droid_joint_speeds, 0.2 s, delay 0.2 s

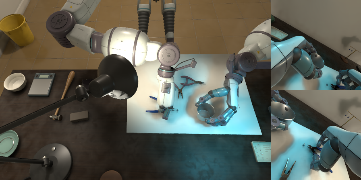R joints 114 30 -87 108 40 -89 88, 775 4 13, 3 -1 -100, 98 -18 3, 20, tips 24 30 133, 25 86 135, 8 55 79. L joints 104 63 -86 112 14 -24 140, 817 156 68, 33 -83 -45, -93 -37 0, 54, tips 22 -20 153, 30 -94 154, 6 -95 153. Torso joints 276. Camera 1100 -86 741, -50 -5 -87, -3 100 -5

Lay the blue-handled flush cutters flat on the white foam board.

[0.06, 0.17, -0.03, 0.13, 0.09, 0.41, -0.47, 0.86, 0.000, 0.000, 0.000, 0.000, 0.000, 0.000, 0.000, 0.000, 0.005, 0.01, 0.00, 0.00, 0.01, 0.00, 0.00, 0.00, 0.67, 0.000, 0.000, 0.000, 0.000, 0.000, 0.000, 0.000, 0.000, 0.000, -0.002]
